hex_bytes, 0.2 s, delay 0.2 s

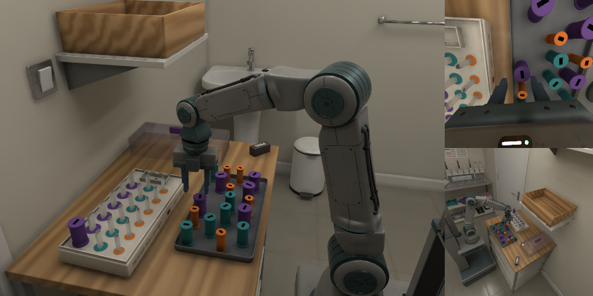R -65 533 780, 0 100 0, 99 0 -14, 46. Base. Camera 1450, 0 46 89, 100 -1 0

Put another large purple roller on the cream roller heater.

804801804800800800956800800800
